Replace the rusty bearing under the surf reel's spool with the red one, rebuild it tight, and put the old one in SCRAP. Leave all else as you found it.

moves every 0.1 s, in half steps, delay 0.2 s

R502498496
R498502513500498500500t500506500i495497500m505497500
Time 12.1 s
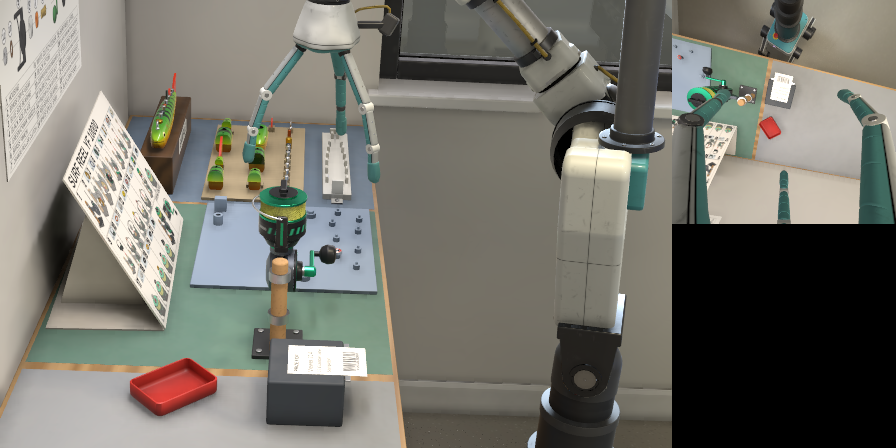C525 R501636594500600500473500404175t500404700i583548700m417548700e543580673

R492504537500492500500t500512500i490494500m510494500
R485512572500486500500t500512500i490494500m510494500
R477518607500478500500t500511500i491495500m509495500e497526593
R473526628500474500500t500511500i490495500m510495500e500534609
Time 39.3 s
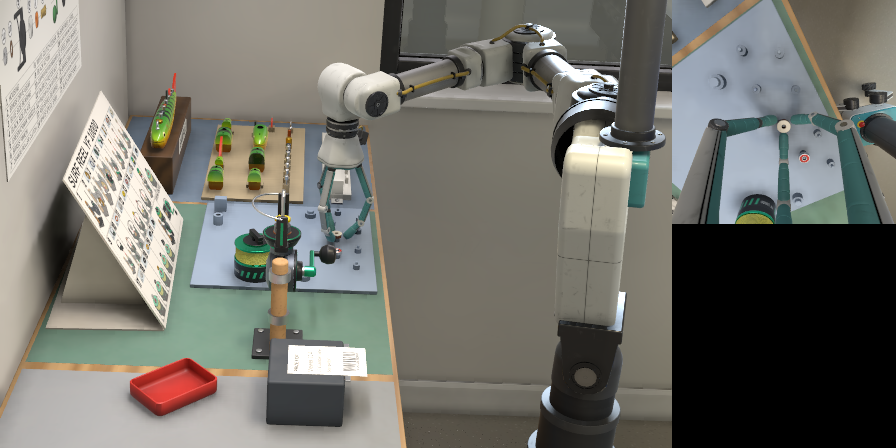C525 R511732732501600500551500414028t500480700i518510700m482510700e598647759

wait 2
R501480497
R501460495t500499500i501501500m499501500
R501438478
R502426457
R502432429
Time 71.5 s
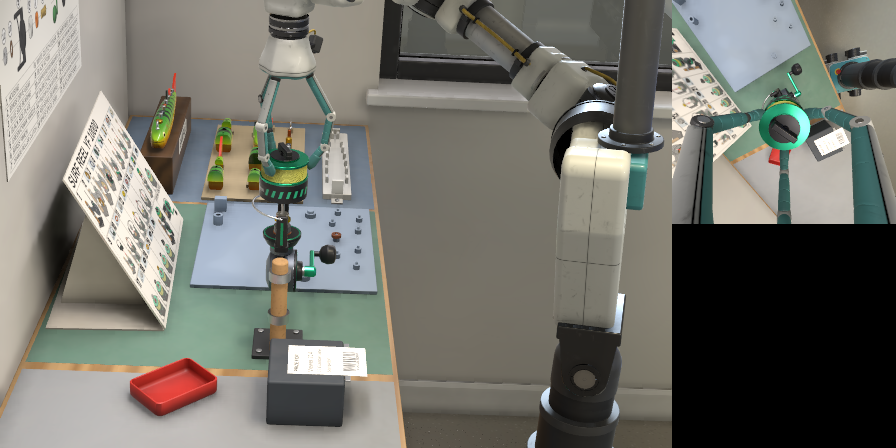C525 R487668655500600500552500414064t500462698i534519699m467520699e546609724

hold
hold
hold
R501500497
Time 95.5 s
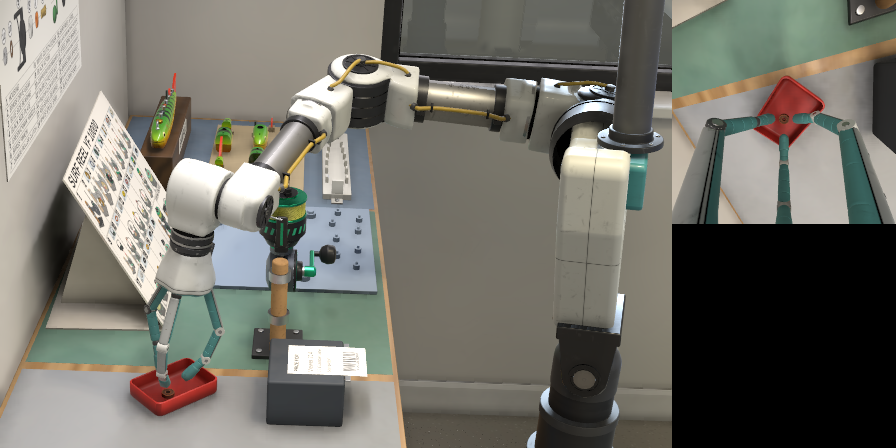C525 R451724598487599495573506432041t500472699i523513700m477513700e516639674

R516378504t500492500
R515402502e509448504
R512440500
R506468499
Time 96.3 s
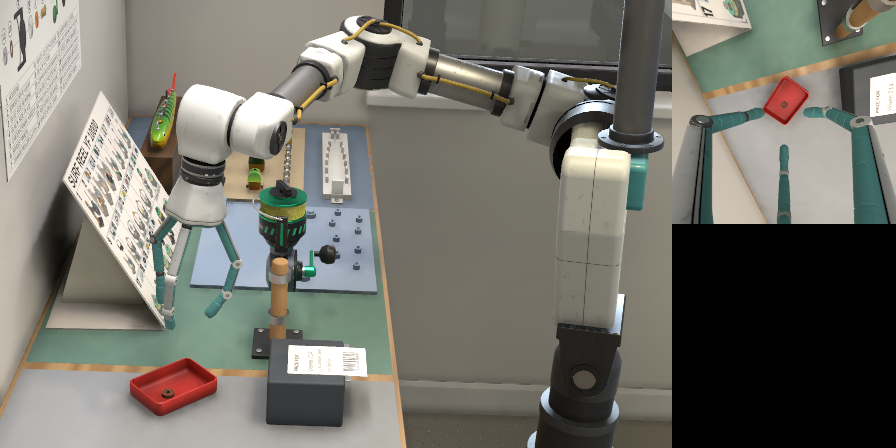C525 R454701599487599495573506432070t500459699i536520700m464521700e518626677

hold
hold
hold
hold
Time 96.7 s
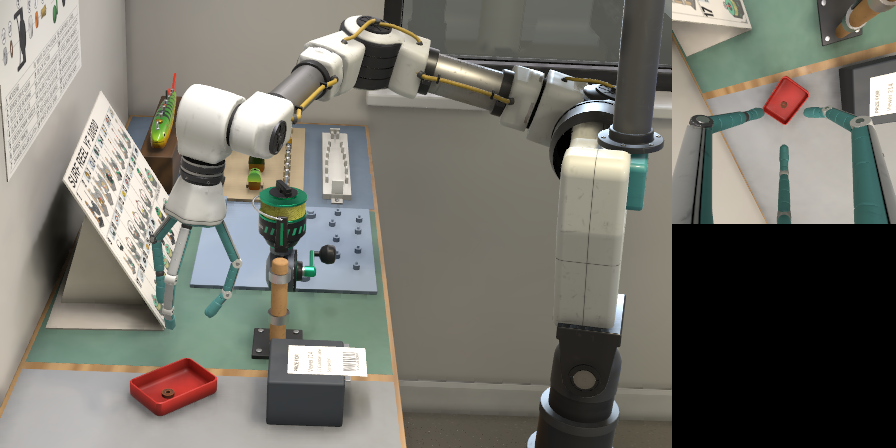C525 R454701599487599495573506432070t500459699i536520700m464521700e518626677

hold
hold
hold
hold
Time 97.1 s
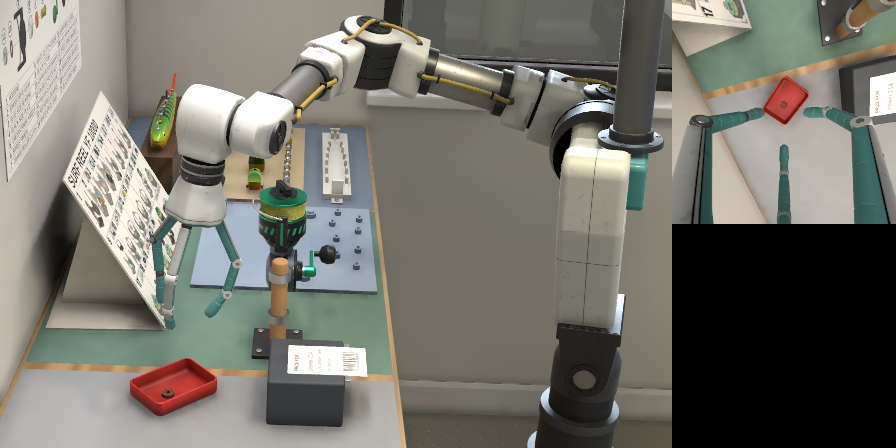C525 R454701599487599495573506432070t500459699i536520700m464521700e518626677

done
